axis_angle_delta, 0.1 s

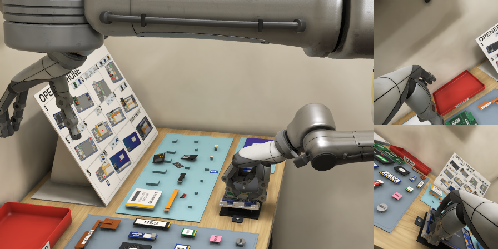R 363 -316 45, 19 -1 -98, 98 -9 19, 9, tips 17 33 122, 18 68 124, 7 47 80, -11 43 71. L 673 -25 310, 0 0 -100, -100 0 0, 104, tips 9 10 133, 25 -112 135, 6 -113 135, -11 -113 131. Base. Camera 195 876 736, 22 -89 -39, -97 -23 -2

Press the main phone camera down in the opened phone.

right position: -0.1 0.0 -1.0; rotation: 0.29 0.29 -0.91 0.1; gripper: 0.9; thumb: -0.1 0.0 0.0; index: 0.0 0.0 0.0; middle: 0.0 0.0 0.0; ring: 0.0 0.0 0.0
left position: 0.0 0.0 0.0; rotation: 0.71 0.69 0.11 0.1
base: 0.0 0.0 0.0
